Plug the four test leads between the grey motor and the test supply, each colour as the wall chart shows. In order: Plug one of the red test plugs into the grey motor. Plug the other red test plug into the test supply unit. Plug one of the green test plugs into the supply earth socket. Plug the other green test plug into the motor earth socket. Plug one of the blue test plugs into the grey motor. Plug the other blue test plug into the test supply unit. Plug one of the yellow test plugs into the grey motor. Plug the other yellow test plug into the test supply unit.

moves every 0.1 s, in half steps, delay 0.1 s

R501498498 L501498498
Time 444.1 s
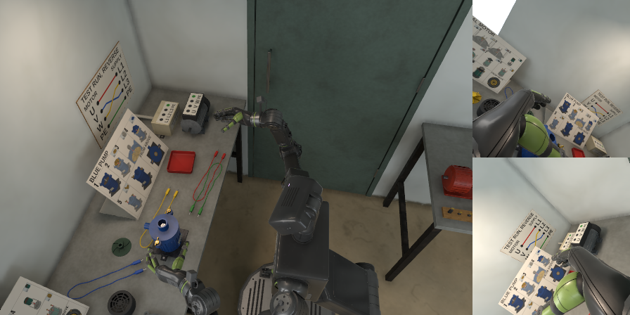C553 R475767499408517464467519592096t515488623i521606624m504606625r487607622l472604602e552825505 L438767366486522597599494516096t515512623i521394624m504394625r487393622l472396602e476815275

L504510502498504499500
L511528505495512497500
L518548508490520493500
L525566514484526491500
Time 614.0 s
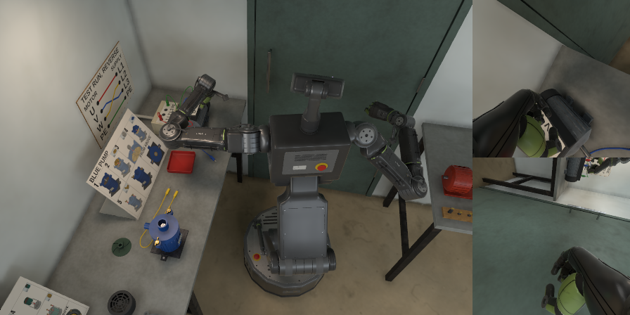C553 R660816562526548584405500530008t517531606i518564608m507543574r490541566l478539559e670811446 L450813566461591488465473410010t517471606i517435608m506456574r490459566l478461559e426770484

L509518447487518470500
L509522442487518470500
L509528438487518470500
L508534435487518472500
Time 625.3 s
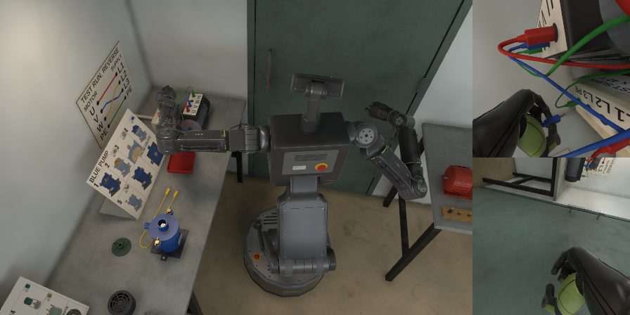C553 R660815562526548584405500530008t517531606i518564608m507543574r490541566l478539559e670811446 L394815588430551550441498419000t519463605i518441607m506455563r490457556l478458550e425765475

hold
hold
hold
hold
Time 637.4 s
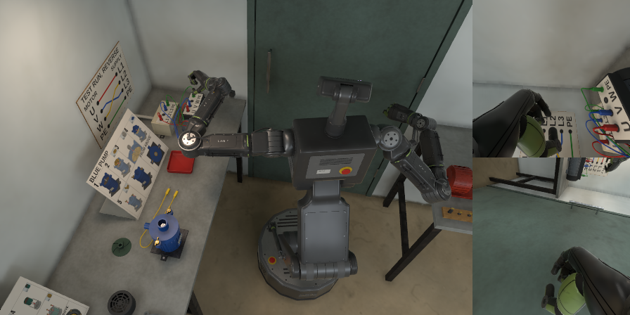C553 R681816559525548584404500529008t517531606i518564608m507543574r490541566l478539559e692812443 L437780568423563508513528405010t517471606i517435608m506457574r490460566l478461560e447767472

L499502497500492496500
L498504495501484489500
L497506492501478483500
L494508489501474478500
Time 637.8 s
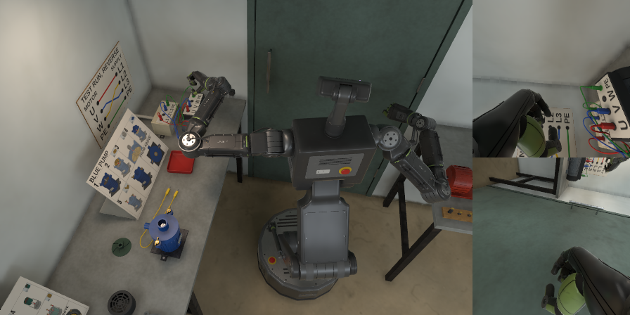C553 R681816559525548584404500529008t517531606i518564608m507543574r490541566l478539559e692812443 L437781566426567502522527406010t517471606i517435608m506457574r490460566l478461560e448774477

L491512485502472477500
L491512485502472477500
L491514481503474475500
L492514479505474474500
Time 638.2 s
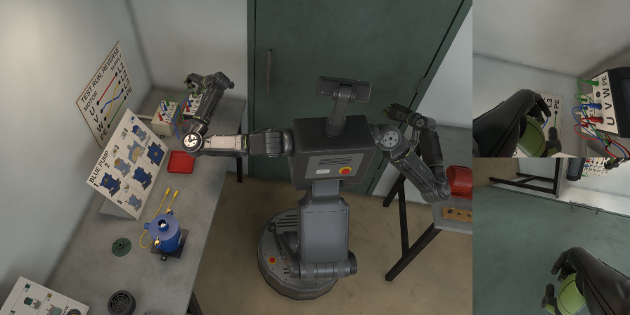C553 R681816559525548584404500529008t517531606i518564608m507543574r490541566l478539559e692812443 L436784563440580489546522414010t517471606i517435608m506457574r490460566l478461560e449779482

L489516475508476473500
L488518473508480473500
L490514473508486477500e490452451
L493512477508490482500e491392434
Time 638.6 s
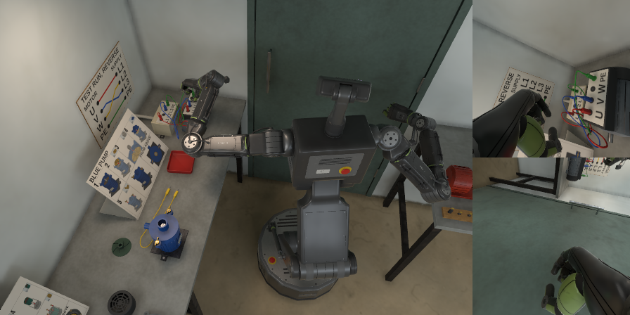C553 R681816559525548584404500529008t517531606i518564608m507543574r490541566l478539559e692811443 L434789557460591485563516424010t517471606i517435608m506457574r490460566l478461560e447774476

L498510481508492484500e501362436
L499512478510492483500e514372440
L493518462515492478500t501500500e526390428
L486528445519492473500e535412415
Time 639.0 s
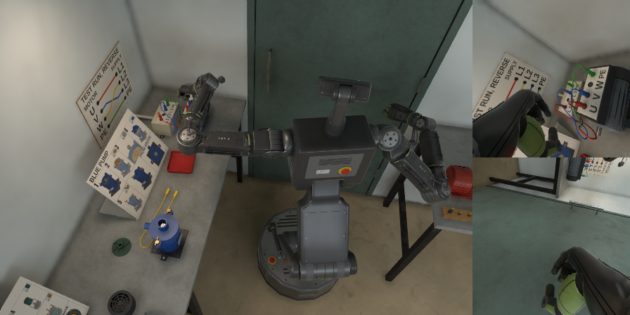C553 R681815559525548584404500529008t517531606i518564608m507543574r490541566l478539559e692812443 L433792552473596490570512430010t517471606i517435608m506457574r490460566l478461560e450747461

L481532427522492471500
L481536416525494474500
L483538408525496479500
L484540402524496482500
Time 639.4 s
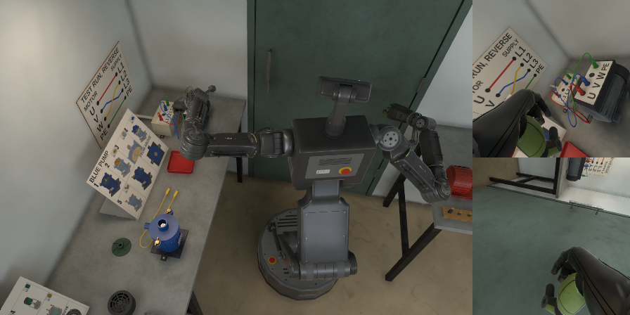C553 R681815559525548584404500529008t517531606i518564608m507543574r490541566l478539559e692812443 L430800535493600507576510436010t518471606i517435608m506457574r490460566l478461560e460735439

L484540402522496486500
L485540405520496490500
L486540406517494492500
L486542406514492493500
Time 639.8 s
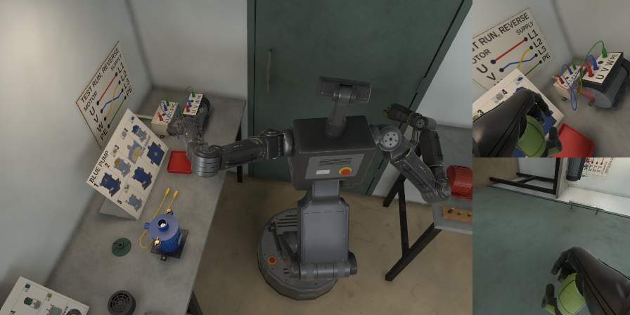C553 R681815558525548584404500529008t517531606i518564608m507543574r490541566l478539559e692812443 L426809514502597524579513440010t518471606i517435608m506457574r490460566l478461560e472735421

L486542406513490495500
L488538415510490498500
L494526446505492498500
L497516474503496499500
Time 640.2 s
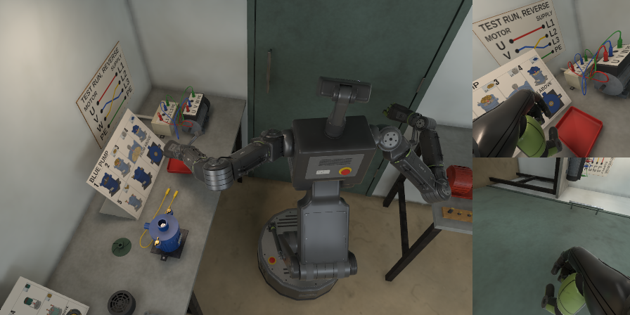C553 R681815558525548584404500529008t517531606i518564608m507543574r490541566l478539559e692812443 L424817494503594533584516448010t518471606i517435608m506457574r490460566l478461560e480737413

L496510485500496500500
L498510486500496500500
L499510484502496501500e508504493
L497510483502496501500
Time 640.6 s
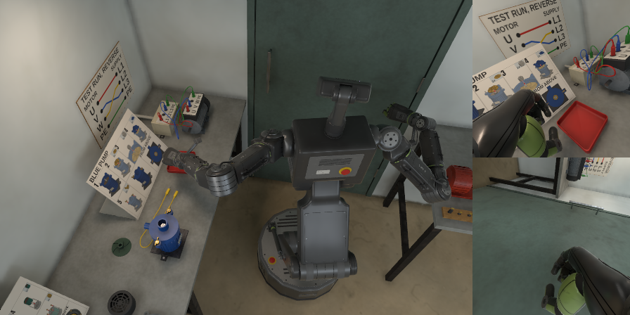C553 R681816559525548584404500529008t517531606i518564608m507543574r490541566l478539559e692812443 L423820490502594534585517450010t518471606i517435608m506457574r490460566l478461560e482739410

L497510483500496500500e503494499
L496508485500496500500e500488504
L498510486503496499500e503486503
L499512484501496498500e500494504
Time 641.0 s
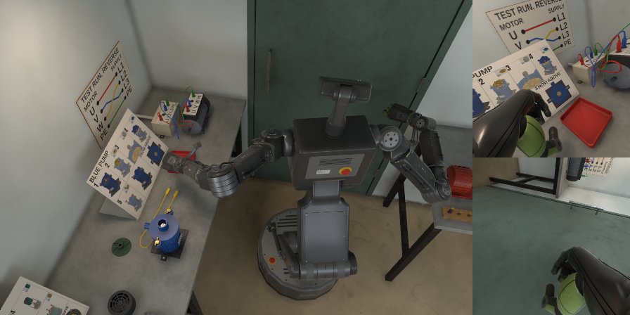C553 R681816559525548584404500529008t517531606i518564608m507543574r490541566l478539559e692811443 L422822486500594535587517453010t518471606i517435608m506457574r490460566l478461560e482738411

L499512484501496498500e502496501
L499514484502494501500e500502500
L499514484502494501500e501506498
L498514486503494499500e502504496
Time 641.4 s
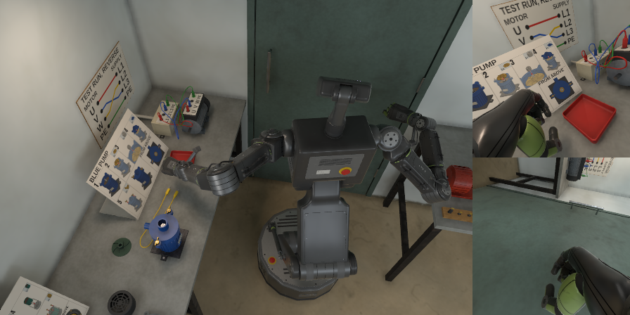C553 R681815559525548584404500529008t517531606i518564608m507543574r490541566l478539559e692811443 L422825483500593536588517456010t518471606i517435608m506457574r490460566l478461560e482738411

L498514486501494498500
L500514487500494500500
L500514487500494500500e503506495
L498512486500494500500e501504498
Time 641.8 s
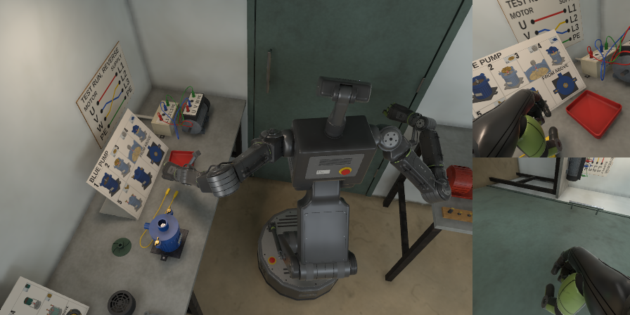C553 R681815559525548584404500529008t517531606i518564608m507543574r490541566l478539559e692811443 L422829479499593537590517460010t518471606i517435608m506457574r490460566l478461560e482739410

L496522480502490501500e500512496
L495552469503480497500e497536488
L494576460504472495500e499564478
L494578464504474495500
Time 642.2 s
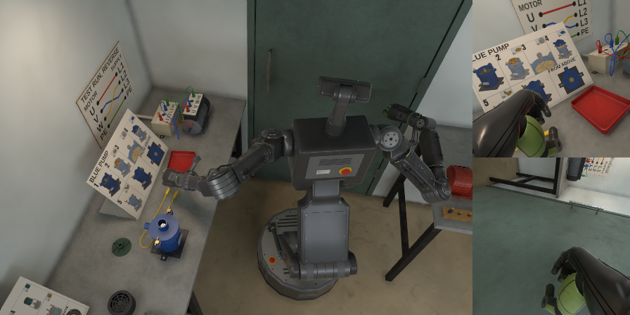C553 R681816559525548584404500529008t517531606i518564608m507543574r490541566l478539559e692811443 L421838473495592539594517471010t518471606i517435608m506457574r490460566l478461560e482747407

L494568475504480495500
L497550488504486495500
L499534493503490497500
L500516496
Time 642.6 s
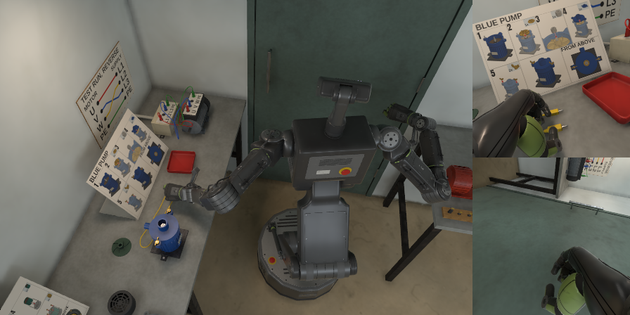C553 R681815559525548584404500529008t517531606i518564608m507543574r490541566l478539559e692811443 L420851468493591542598514485010t518471606i517435608m506457574r490460566l478461560e482758405

hold
hold
hold
hold
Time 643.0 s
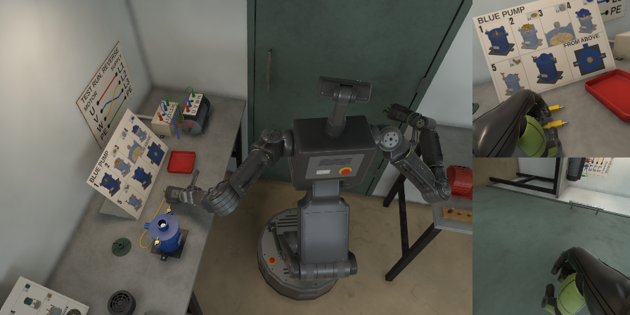C553 R681815559525548584404500529008t517531606i518564608m507543574r490541566l478539559e692811443 L420853467493591542598514487010t518471606i517435608m506457574r490460566l478461560e482759405

hold
L498500504501504498500
L495504506501508498500
L491506505500508500500
L493506506500510500500
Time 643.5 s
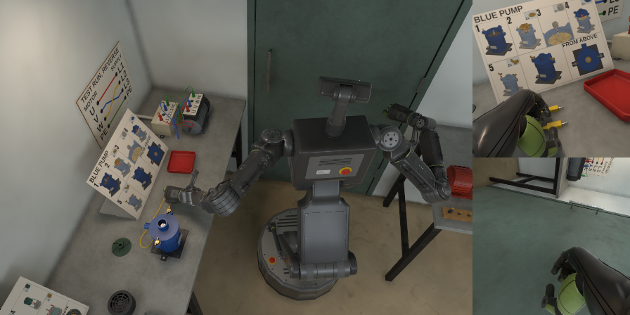C553 R681815559525548584404500529008t517531606i518564608m507543574r490541566l478539559e692811443 L419853468495590542598513483010t518471606i517435608m506457574r490460566l478461560e482761405

L496506505
L498506504
L498508504
L499508502499500502500
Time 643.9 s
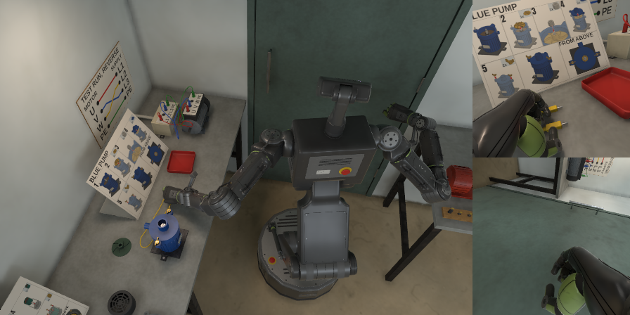C553 R681815559525548584404500529008t517531606i518564608m507543574r490541566l478539559e692811443 L418855469497590543597513479010t518471606i517435608m506457574r490460566l478461560e482764404

L501508503
L502508501
L500508500
L500508500
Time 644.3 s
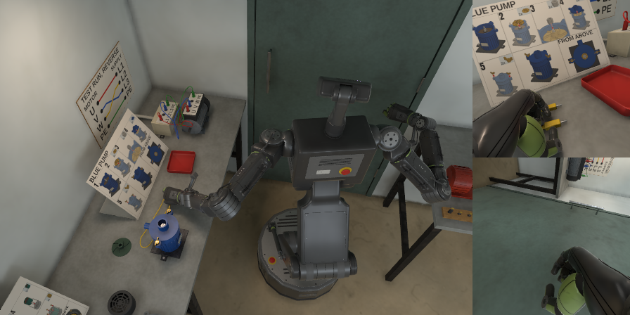C553 R681815559525548584404500529008t517531606i518564608m507543574r490541566l478539559e692811443 L418857469496590542597514479010t518471606i517435608m506457574r490460566l478461560e483767404

L501508503
L501508503
L501510503
L499498502t499501501
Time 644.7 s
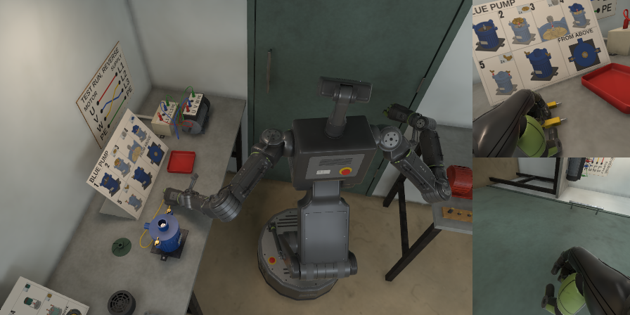C553 R681816559525548584404500529008t517531606i518564608m507543574r490541566l478539559e692811443 L418858468495590543597515479009t518470606i518435608m506457574r490460566l478461560e483768404

Lt499502501
Lt499502501
hold
L501500503
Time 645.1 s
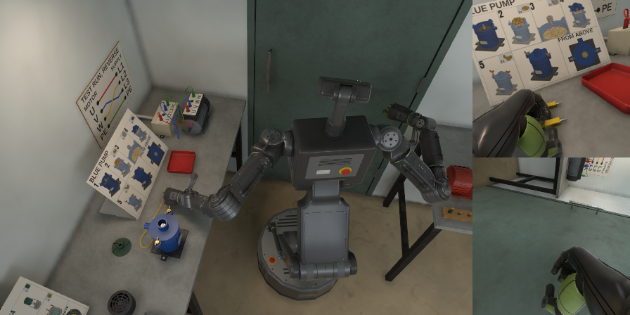C553 R681815559525548584404500529008t517531606i518564608m507543574r490541566l478539559e692811443 L418858468496590542597514479010t517471606i517435608m506457574r490460566l478461560e483767404

hold
L503502503498500495500t500499500i500501500
L507508503496502480500t501496498i501505498m500500499r500500499l501500499
L510512502496502472500t501491497i502509496m500500497r500500497l501500497
L505508503496500480500t501489496i502512494m500500497
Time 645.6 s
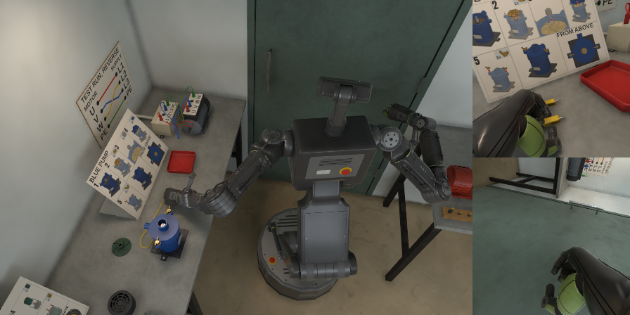C553 R681816559525548584404500529008t517531606i518564608m507543574r490541566l478539559e692811443 L420859468507591540598502478002t518466604i519440606m506457573r490460565l479461559e477762408

Li501508497m500500497r500500497l501500497
Lt500497500i500503500m500500497r500500497l501500497
Lt500494498i501506498m500500497
Lt501488494i502512494m500500497r500500497l500500498
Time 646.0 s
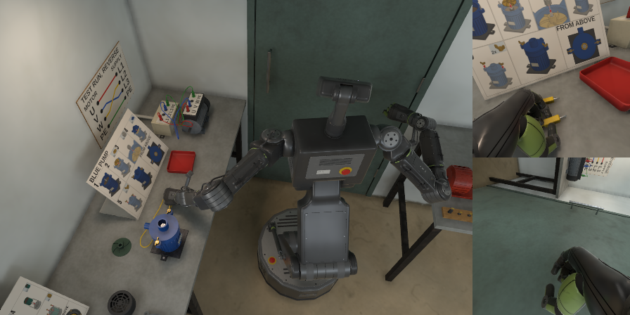C553 R681816559525548584404500529008t517531606i518564608m507543574r490541566l478539559e692811443 L420859468510591539598499479001t518464604i518440606m506457569r490460561l479461555e476760410

Lt501485491i503515491m500500497l500500498
Lm500500497r500499497l500500498
Lt502483490i504517491m500500497l500499498
L501504503m500499498
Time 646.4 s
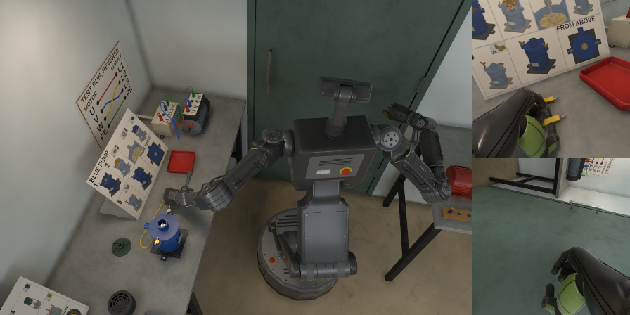C553 R681816559525548584404500529008t517531606i518564608m507543574r490541566l478539559e692811443 L420859468510591539598499479000t519464604i519440606m506457565r490459558l479460553e476760409

Lm500499498r500499499l500499499
hold
L502502501
L502496501t501482489i504517490m500499500r499499499l500499499
L501486503
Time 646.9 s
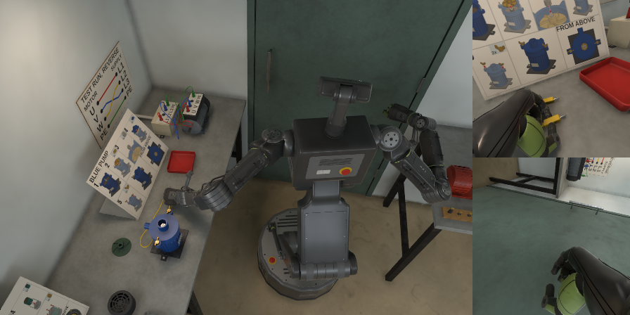C553 R681816559525548584404500529008t517531606i518564608m507543574r490541566l478539559e692811443 L420859468510591539598499478001t519464605i518441607m506456563r490459557l478459552e476759409

L501472503r499499499
L502462501t500487492i503513493m500500499r500499499
L502456501t500491495i502509495m500500498l500499499
L501460503t500493496i500508496m500500499r500499499
